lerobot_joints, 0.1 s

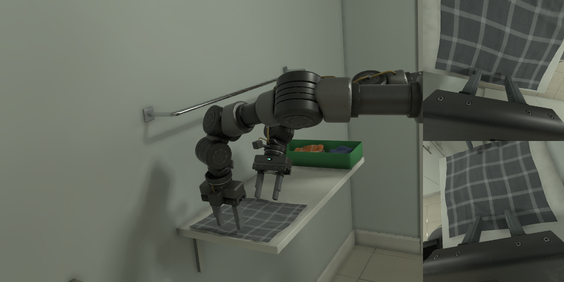R joints 87 -18 -120 23 -38 46 68, 664 145 851, -1 59 -81, 100 1 -1, 49. L joints 99 25 -128 50 -62 36 31, 667 353 850, 0 -17 -98, -100 -1 0, 50. Torso joints 664. Base. Camera 41 1253 1339, 57 -79 -23, -82 -56 -12
{"right_j1.pos": 87.3, "right_j2.pos": -18.4, "right_j3.pos": -120.1, "right_j4.pos": 23.4, "right_j5.pos": -37.9, "right_j6.pos": 46.3, "right_j7.pos": 68.0, "right_grip.pos": 45, "left_j1.pos": 99.2, "left_j2.pos": 25.4, "left_j3.pos": -127.6, "left_j4.pos": 50.2, "left_j5.pos": -62.5, "left_j6.pos": 36.2, "left_j7.pos": 30.9, "left_grip.pos": 46, "t1.pos": 663.6, "forward.pos": 0.0, "left.pos": 0.0, "turn_left.pos": 0.0}

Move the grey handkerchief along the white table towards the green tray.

{"right_j1.pos": 85.6, "right_j2.pos": -20.0, "right_j3.pos": -123.7, "right_j4.pos": 19.6, "right_j5.pos": -34.9, "right_j6.pos": 48.9, "right_j7.pos": 70.0, "right_grip.pos": 45, "left_j1.pos": 97.8, "left_j2.pos": 24.6, "left_j3.pos": -128.1, "left_j4.pos": 48.3, "left_j5.pos": -61.5, "left_j6.pos": 36.7, "left_j7.pos": 30.4, "left_grip.pos": 46, "t1.pos": 663.7, "forward.pos": 0.0, "left.pos": 0.0, "turn_left.pos": 0.0}
